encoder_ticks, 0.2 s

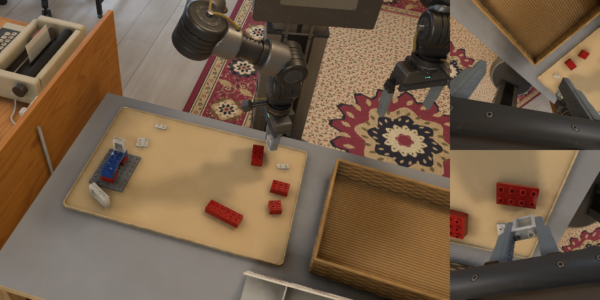R joints 91 13 -114 115 -69 -9 85, 410 -102 64, 0 0 -100, -96 -27 0, 31. L joints 138 11 -139 102 -44 39 -166, 527 163 333, 0 0 -100, 31 -95 0, 110. Torso joints 757. Camera 1373 -275 1087, -67 3 -74, -3 100 7
3078,2191,757,3361,1268,1940,3016,31,3619,2171,463,3205,1547,2493,159,110,757

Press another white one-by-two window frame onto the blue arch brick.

3109,2298,748,3389,1272,1957,2848,19,3619,2170,463,3204,1546,2494,159,110,757
